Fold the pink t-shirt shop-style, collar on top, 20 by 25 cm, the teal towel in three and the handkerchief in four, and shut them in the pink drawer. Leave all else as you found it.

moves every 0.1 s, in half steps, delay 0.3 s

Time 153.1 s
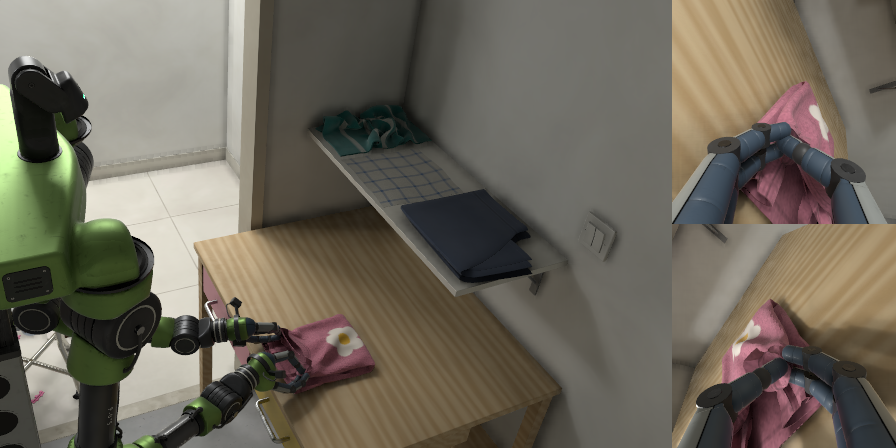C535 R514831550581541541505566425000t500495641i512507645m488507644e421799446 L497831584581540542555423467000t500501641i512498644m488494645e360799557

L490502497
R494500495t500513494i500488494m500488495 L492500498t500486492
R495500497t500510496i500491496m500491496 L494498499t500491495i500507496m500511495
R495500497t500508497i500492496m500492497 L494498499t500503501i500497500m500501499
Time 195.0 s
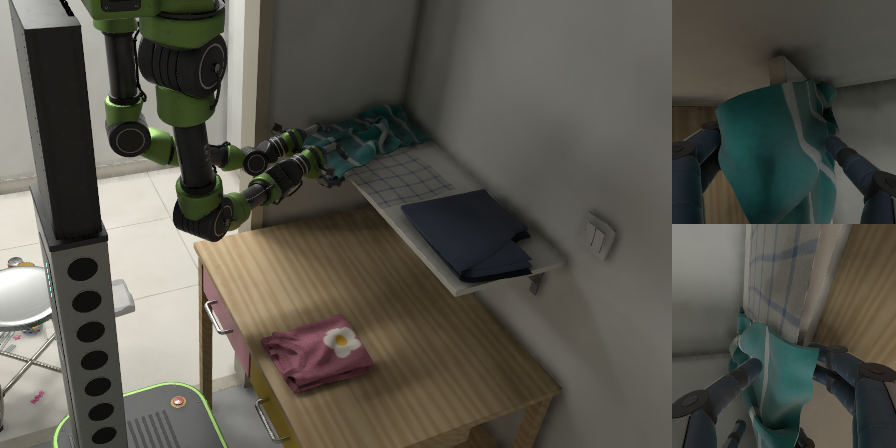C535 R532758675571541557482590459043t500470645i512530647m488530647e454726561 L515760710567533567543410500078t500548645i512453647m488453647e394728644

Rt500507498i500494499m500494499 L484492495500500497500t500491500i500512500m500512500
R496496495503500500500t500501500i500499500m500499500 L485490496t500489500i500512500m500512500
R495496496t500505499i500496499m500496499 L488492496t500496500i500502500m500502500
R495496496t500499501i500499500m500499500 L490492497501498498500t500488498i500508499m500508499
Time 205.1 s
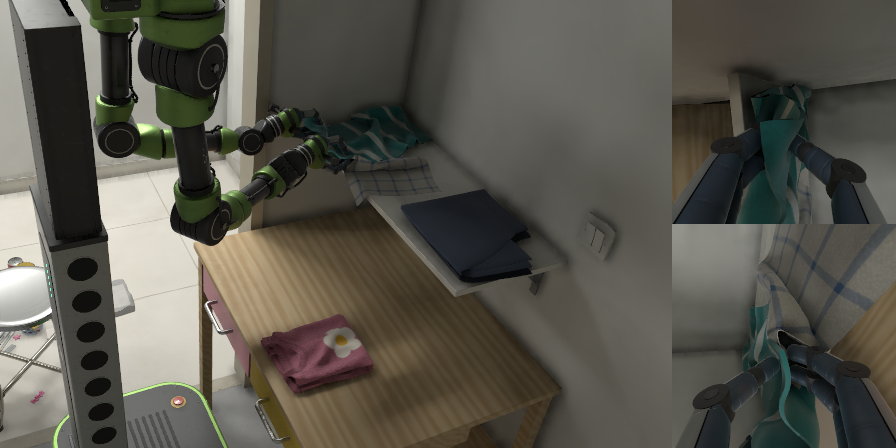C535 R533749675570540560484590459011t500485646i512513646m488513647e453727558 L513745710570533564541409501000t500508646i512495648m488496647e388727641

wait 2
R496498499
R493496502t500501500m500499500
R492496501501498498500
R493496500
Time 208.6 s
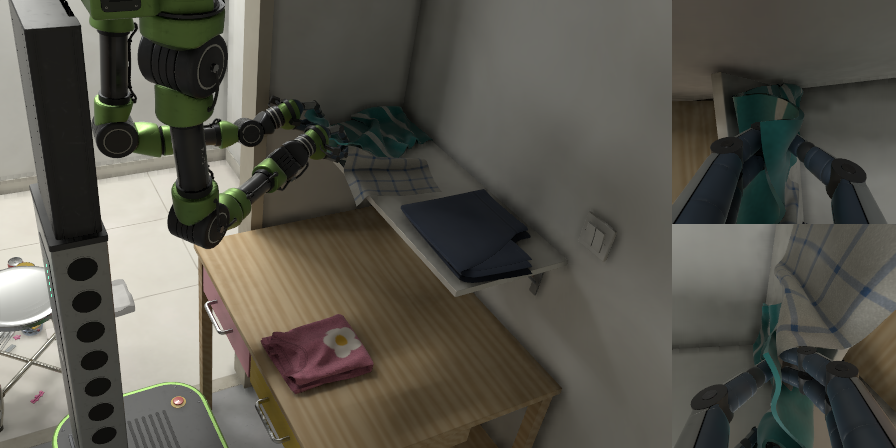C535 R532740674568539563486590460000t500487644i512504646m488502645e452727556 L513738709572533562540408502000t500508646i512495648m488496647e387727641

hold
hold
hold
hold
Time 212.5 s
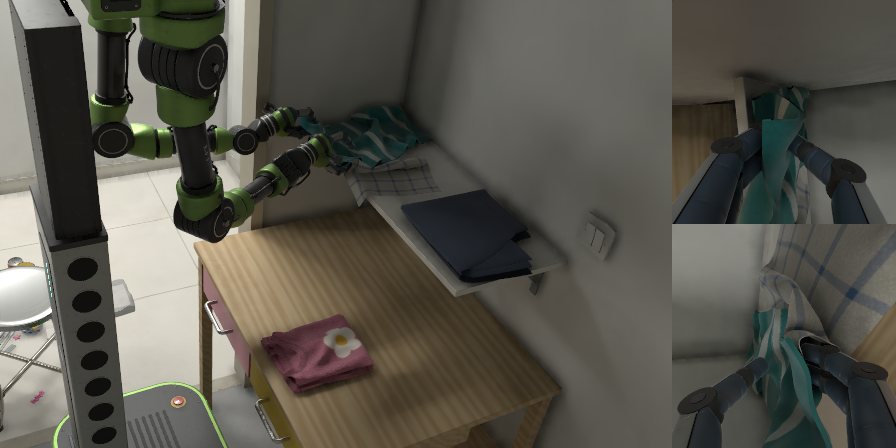C535 R535748675572538558484591461032t500475646i512524646m488524646e454726560 L509744708570532564541409501000t500508646i512495648m488496647e385727640

R478500493t500496500i500504500m500503500
R478504496503498500500t500496500i500504500
R477508497t500496500i500504500m500504500
R477514500500498500500i500503500
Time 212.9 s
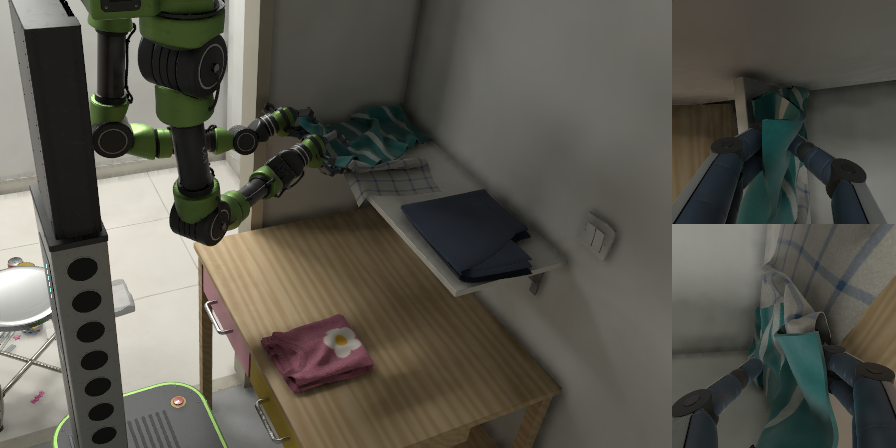C535 R531748674572536560485591462042t500470646i512529647m488530646e452727557 L509744708570532564541409501000t500508646i512495648m488496647e385727640

R476520502499496502500t500497500i500504500m500504500
R475524506
R475524506499496502500t500498500
R484516505499498502500
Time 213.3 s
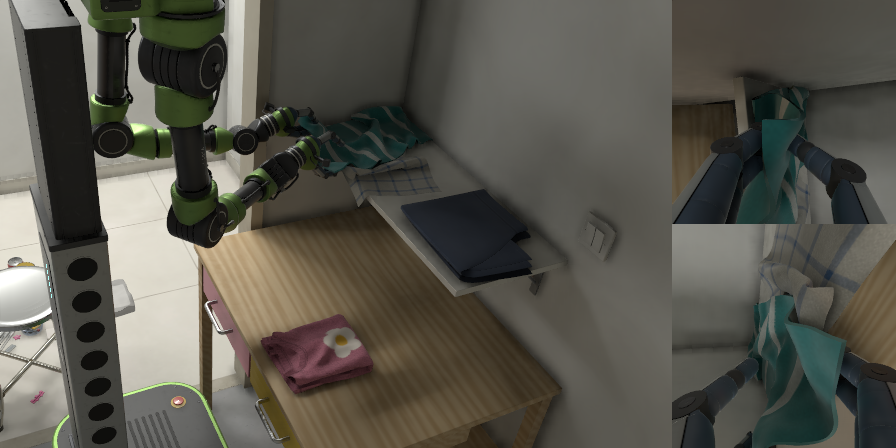C535 R527749674571536561486592463051t500465646i512533647m488533646e451727556 L509744708570532564541409501000t500508646i512495648m488496647e385727640

hold
hold
hold
hold
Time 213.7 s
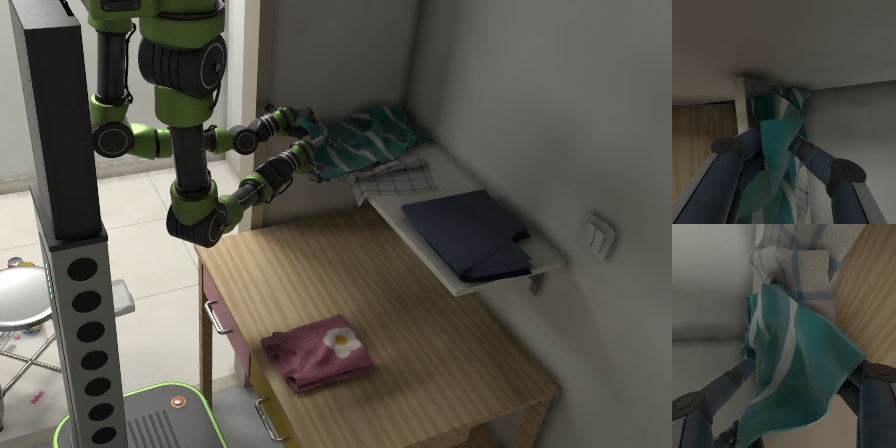C535 R523754675569537562485591462055t500463646i512536646m488536646e451727556 L509744708570532564541409501000t500508646i512495648m488496647e385727640

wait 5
R496500495t500502500i500499500m500499500
R493500492t500506499i500496500m500496500
R493500490t500502500i500499500m500499500
R493500490t500507499i500494500m500494500
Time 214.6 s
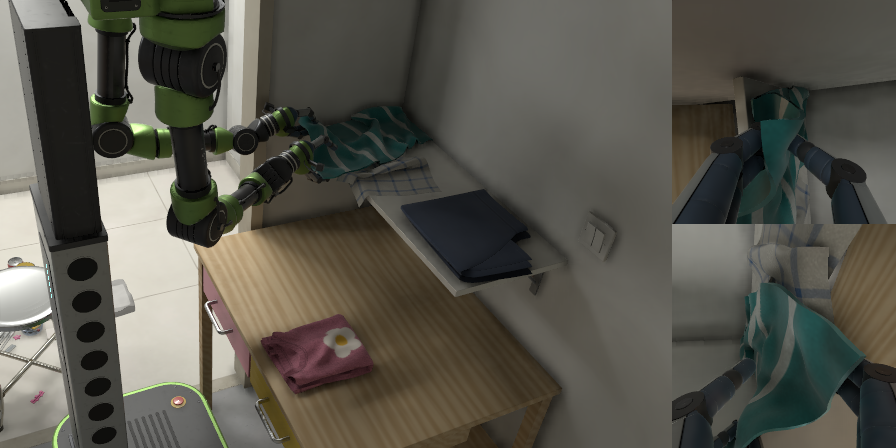C535 R523754675569537562485591461056t500463646i512536646m488536646e451727556 L509744708570532564541409501000t500508646i512495648m488496647e385727640

R493500490t500502500i500497500m500497500
R494500491t500505500i500496500m500497500
R493500492t500511498i500491499m500492499
R495500494t500503500i500495500m500495500
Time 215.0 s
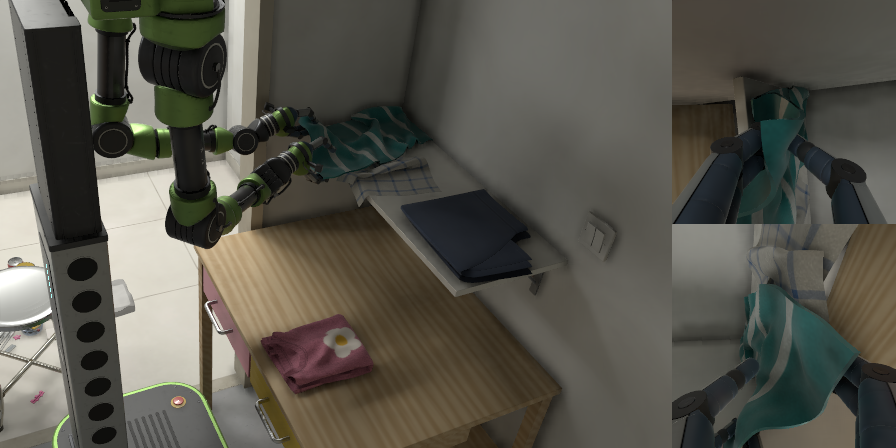C535 R523754674569537562485591462049t500467645i512533647m488533646e451727555 L509744708570532564541409501000t500508646i512495648m488496647e385727640

R495500494i500499500m500499500
R498500493t500503500i500497500m500497500
R498502493t500501501i500498501m500498501
R498502493t500503500i500497500m500498500
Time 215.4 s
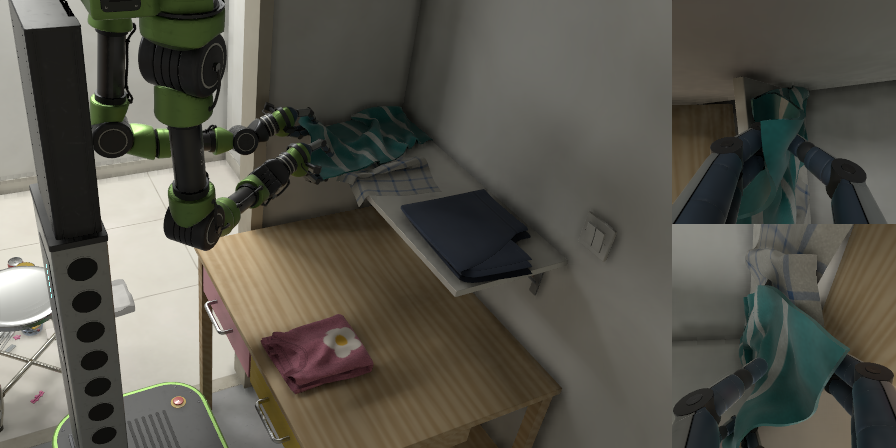C535 R522754673569537562485591461033t500476644i512526646m488526646e450727554 L509744708570532564541409501000t500508646i512495648m488496647e385727640

R498502493t500510497i500491498m500491498
R498500493t500504500i500494500m500495500
R498500493499500502500t500502501
R496500495t500501502i500497501m500497501
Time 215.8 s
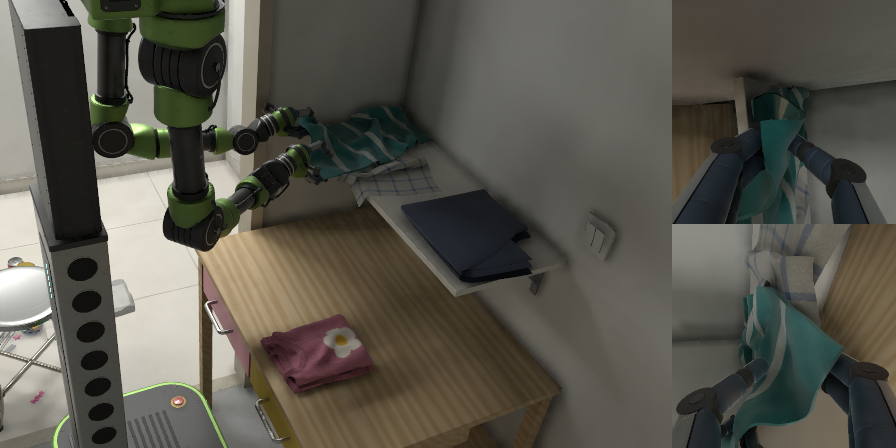C535 R521755672569537562485591462031t500476645i512524647m488525647e450727553 L509744708570532564541409501000t500508646i512495648m488496647e385727640

R496502495t500503501i500496500m500496500
R496502495t500504500i500495500m500495500
R498502493t500505500i500495500m500495500
R498500493t500505500i500495500m500496500
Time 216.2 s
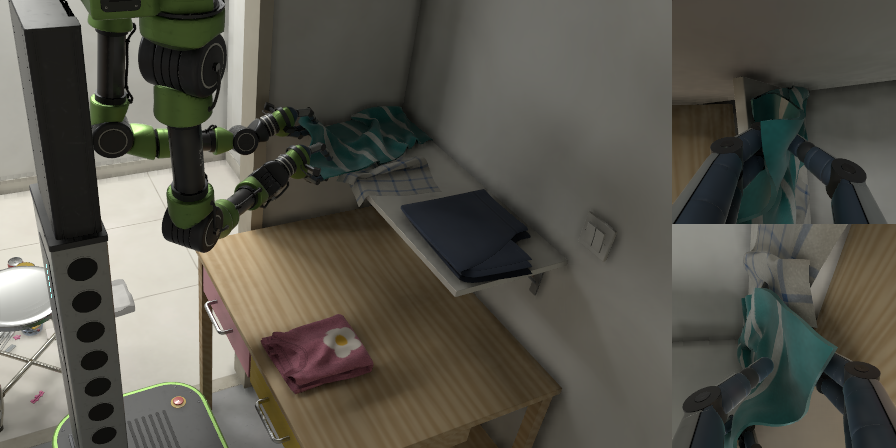C535 R521755671569538562485591461021t500481645i512518647m488520646e450727552 L509744708570532564541409501000t500508646i512495648m488496647e385727640

R498500493t500505500i500495500m500495500
R496500495t500505500i500494500m500495500
Rt500505500i500494500m500495500
Rt500505500i500494500m500495500
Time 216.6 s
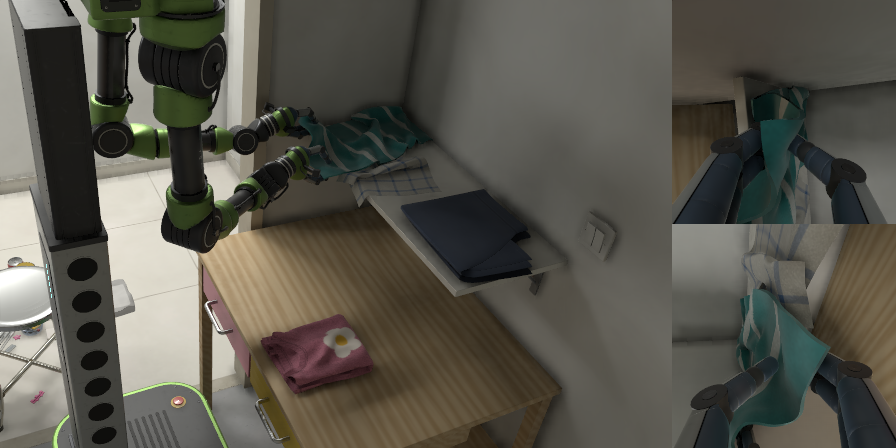C535 R521756670569538562484591461010t500487645i512512647m488514646e449727552 L509744708570532564541409501000t500508646i512495648m488496647e385727640

Rt500506500i500494500m500495500
Rt500502499i500492499m500494499
Rm500492499
Ri500495498
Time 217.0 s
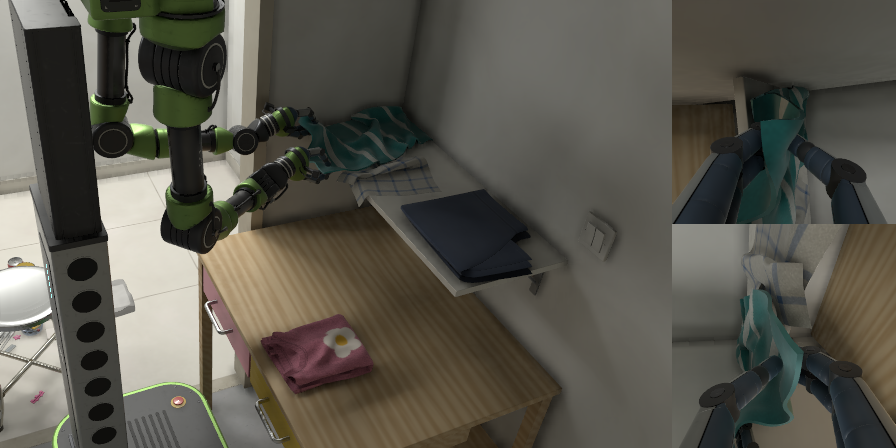C535 R521756670569538562485591461002t500490647i512508648m488510648e449727551 L509744708570532564541409501000t500508646i512495648m488496647e385727640

Rm500492499
Rt500511496i500491496m500493497
Rt500520490i500484492m500487492
Rt500528484i500477488m500480488
Rt500528484
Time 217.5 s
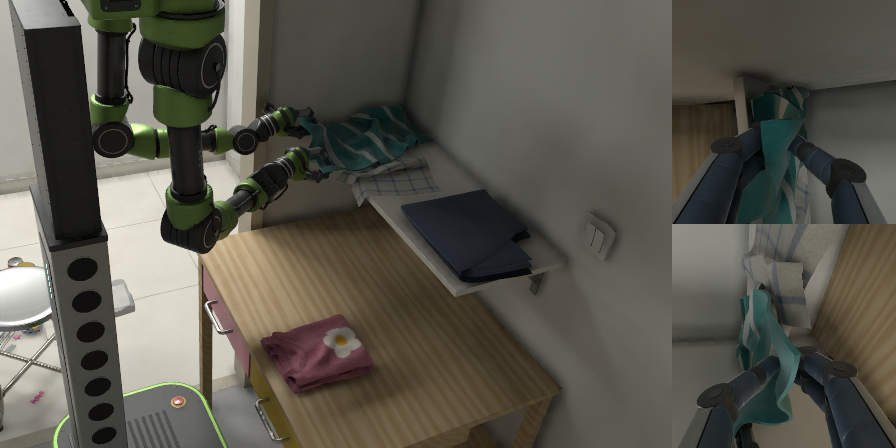C535 R521756670569538562485591461000t500489647i512505648m488507647e449727551 L509744708570532564541409501000t500508646i512495648m488496647e385727640

R501494498i500477488 L498496499
R504484498500498500500 L498492499
R508474499 L500486497
R511466498500498500500 L501482498498500499500
R514460498500498500500 L501480498
R514456498 L503478500498502499500
R514454498501496498500 L504478498498502499500
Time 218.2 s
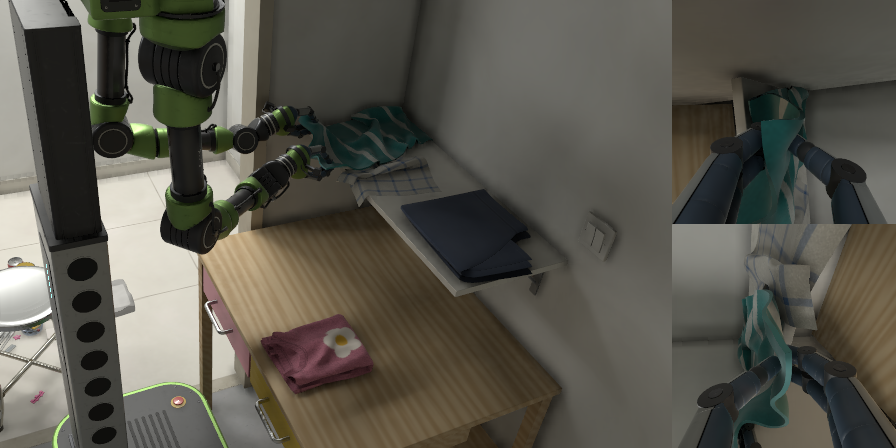C535 R522754670568538562485591461000t500489646i512504648m488507647e449727551 L510743708570532564541409501000t500508646i512495648m488496647e385727640

R514454498 L501476498498502499500
R516454499 L501478498498502499500
R513456500501498498500 L501478498
R513458500501496498500 L501480498498502499500
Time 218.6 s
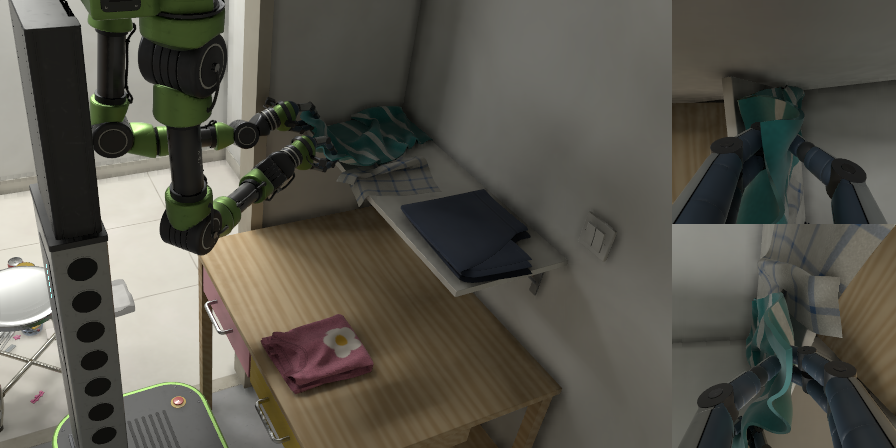C535 R524746670567538563485591460000t500489646i512504648m488507647e449728550 L510740708571532563540408502000t500508646i512495648m488496647e385727640

R511464498 L501482498
R508472499498498499500 L501484498
R504482498
hold
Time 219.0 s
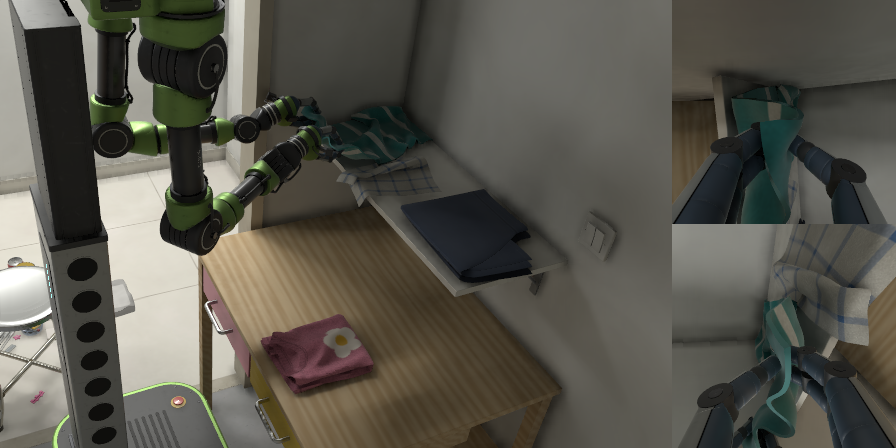C535 R527739671566537565487591461000t500489646i512504648m488507647e449728550 L511736708572533562540408502000t500508646i512495648m488496647e385727640

hold
hold
hold
R503486502503498500500 L503484500498502499500
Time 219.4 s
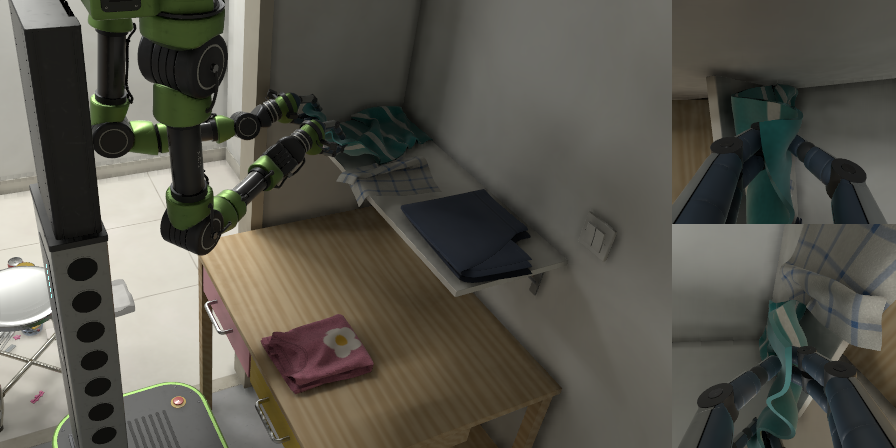C535 R529735671566538565488591460000t500489646i512504648m488507647e449727551 L511734709572533561539408502000t500508646i512495648m488496647e385727640

R508470506503496500500 L507470500498504499500
R514458508 L512458501498504499500
R514454508500494500500 L513456503499506502500
R513450510500494500500 L514450501499506502500
R514446508501494498500 L514448501499506502500
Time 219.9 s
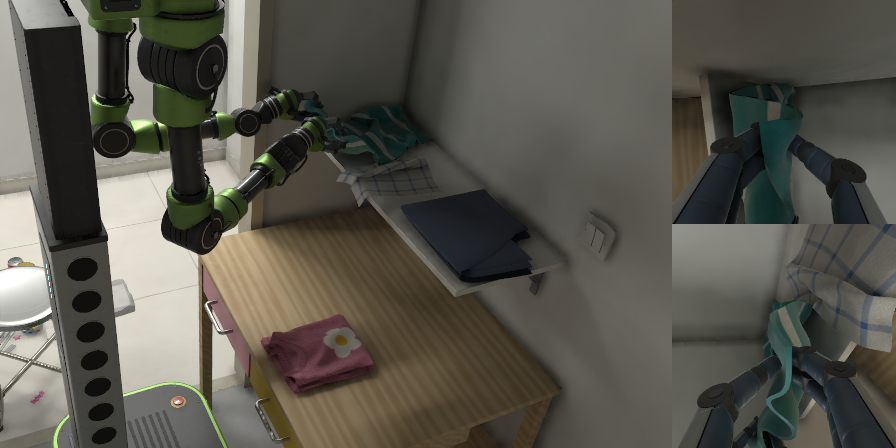C535 R530732671565537566488591461000t500489646i512504648m488507647e450727551 L512731709573533560539408503000t500508646i512495648m488496647e385727640

R516442509501494498500 L514444501500506500500
R516440509501494498500 L516440502500506500500
R517438511501494498500 L516438502500506500500
R517436511501494498500 L516436502502506501500
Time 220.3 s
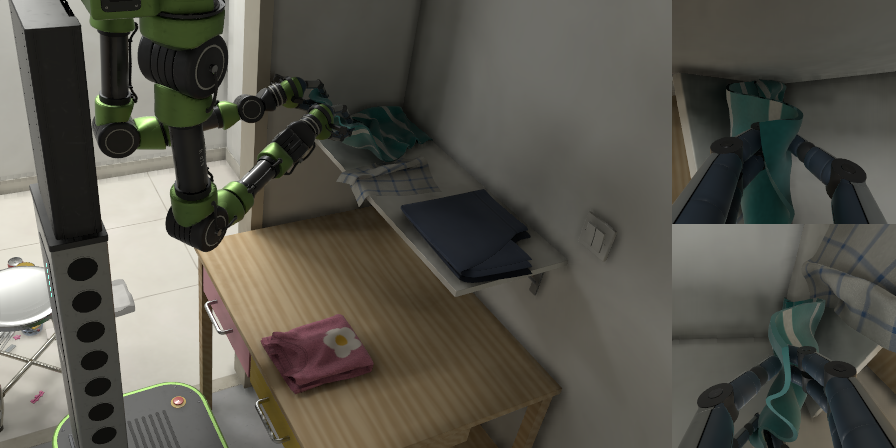C535 R533723673563537569490591461000t500489646i512504648m488507647e452727554 L515722709575534557540408502000t500508646i512495648m488496647e388727641

R516430509500494497500 L518432503502506501500
R517430508 L519430502502506501500
R518426506498496496500 L519426502502506501500
R518426506 L519426502503504502500
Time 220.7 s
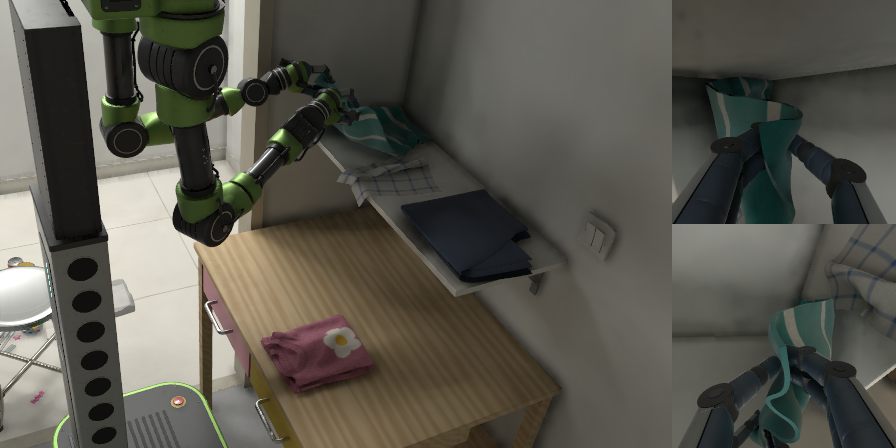C535 R536712676560536571492592461000t500489646i512504648m488507647e454727558 L519711710577534554541409500000t500508646i512495648m488496647e392727642

R517422508498498496500 L519424502503504502500
R518422506496500495500 L520422503505502504500
R516420505496500495500 L519422502505502504500
R515420504496500495500 L519420502506500502500
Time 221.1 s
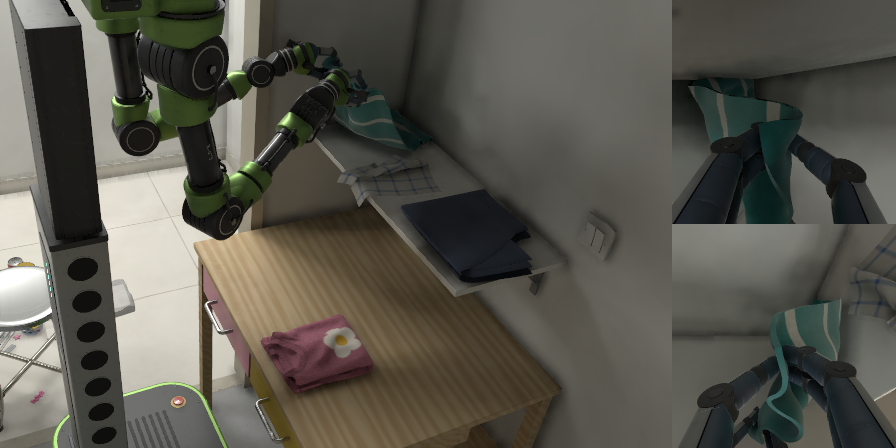C535 R540699678559535572495591459000t500489646i512504648m488507647e459726563 L522698711578534552542409497000t500508646i512495648m488496647e399728646

R514420505498502496500 L516420502506500502500
R512422504498502496500 L514420501
R510422503498502496500 L512422501503500502500
R510424500498502496500 L510424500504500501500
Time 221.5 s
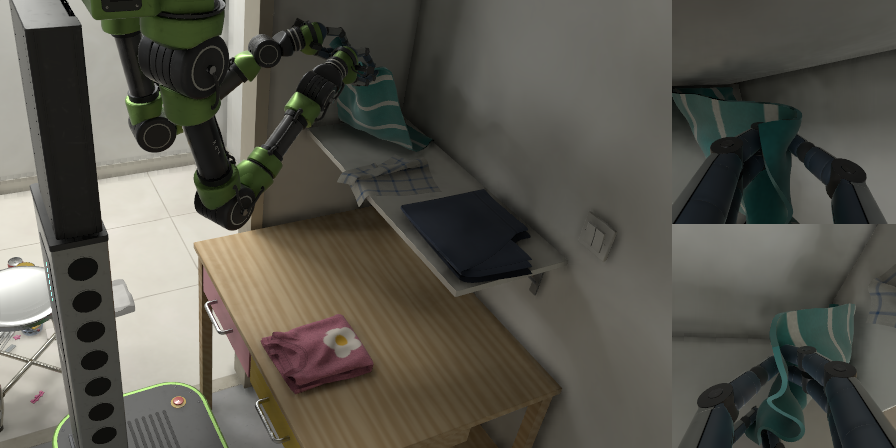C535 R543685679560535571498590457000t500489646i512504648m488507647e464723569 L526684712578534553543410494000t500508646i512495648m488496647e408727650

R508426499497502498500 L510426500504498501500
R508426499497502498500 L508428499
R508428499498502499500 L508428499502498501500
R508430499498504499500 L508428499
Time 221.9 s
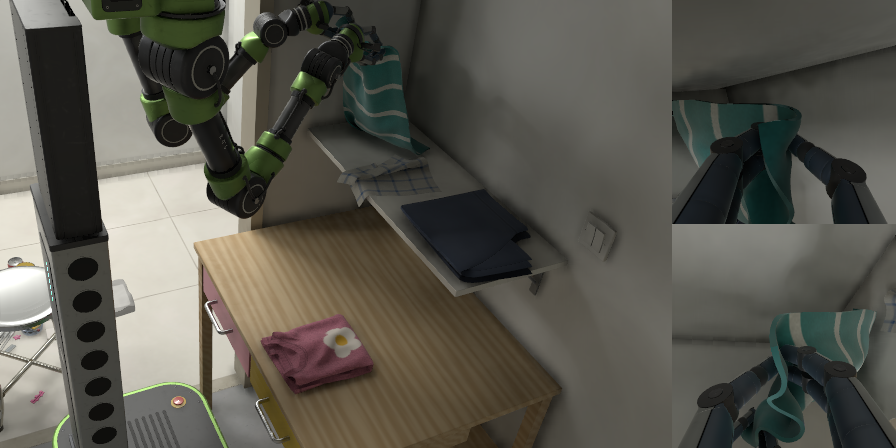C535 R546671680562535570499590456000t500489646i512504648m488507647e469720577 L529671713577534554545411492000t500508646i512495648m488496647e418724655

R507432498 L508430499502498501500
R507432498498504499500 L506434499
R505436496 L504436498503498500500
R505438496498504499500 L504438498
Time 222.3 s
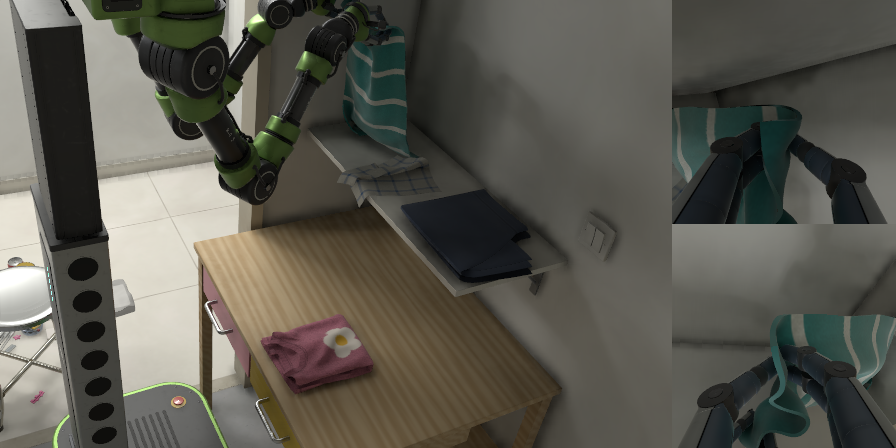C535 R548658680564535568499589455000t500489646i512504648m488507647e475716584 L531658713576534555545411492000t500508646i512495648m488496647e428721660

R504440495 L504440498502498501500
R504442495 L504442498
R504446495500502500500 L502446497500498500500
R504448495 L502448497
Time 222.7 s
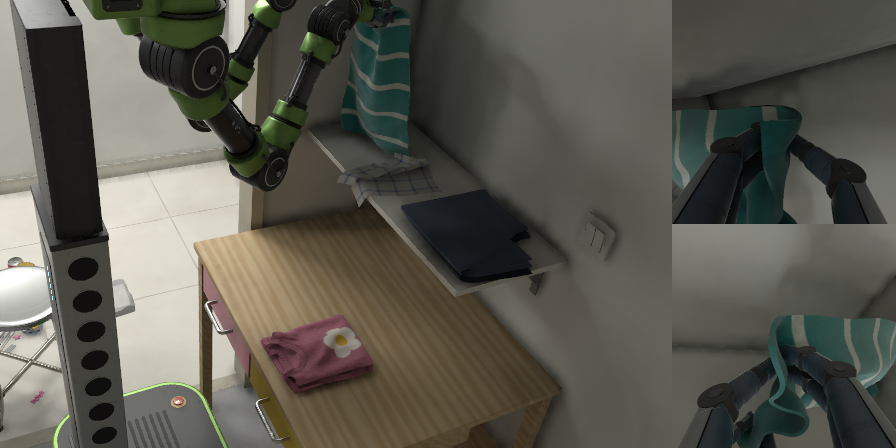C535 R549647680565536567498589454000t500489646i512504648m488507647e479710590 L532647714576533556546411491000t500508646i512495648m488496647e437716663

R502452494498502499500 L501452496
R502454494498502499500 L500454497
R499458494 L500458497
R499462494500502500500 L498462499
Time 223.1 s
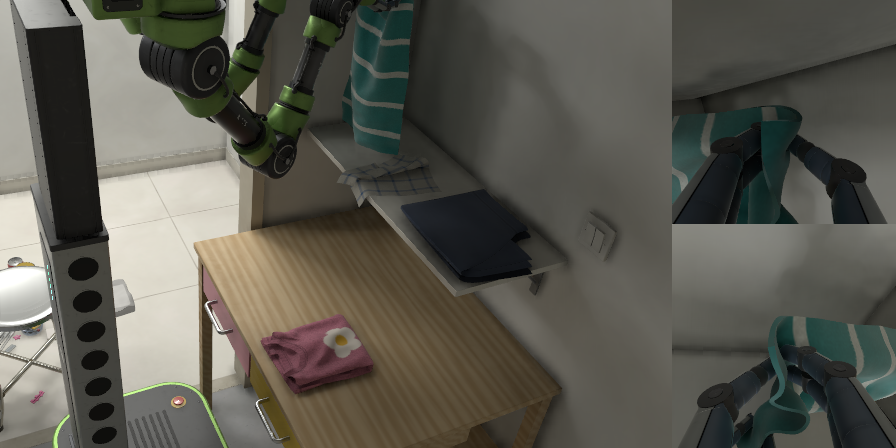C535 R550637680566536566498589454000t500489646i512504648m488507647e484705596 L533637714575534557546412492000t500508646i512495648m488496647e446711667

R498476496 L497474498
R498486496
hold
L498498496
